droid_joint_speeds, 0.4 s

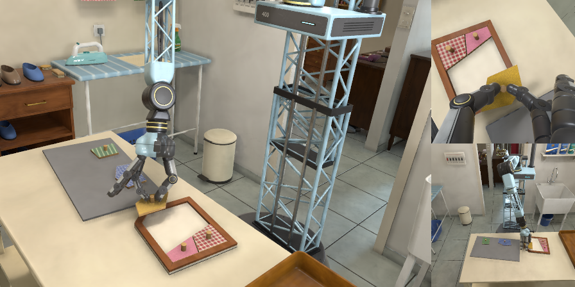R joints 11 78 23 94 2 -3 19, 753 177 92, 25 35 -90, 87 -50 5, 11, tips 0 -17 176, 30 111 168, 0 17 178, -30 107 171. Torso joints 892. Camera 1191 1011 702, -56 -71 -43, -81 59 7

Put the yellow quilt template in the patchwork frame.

[0.00, 0.15, 0.07, -0.19, -0.25, 0.25, -0.26, 1.00, 0.000, 0.000, 0.000, 0.000, 0.000, 0.000, 0.000, 0.000, 0.000, 0.000, 0.000, 0.000, 0.000]
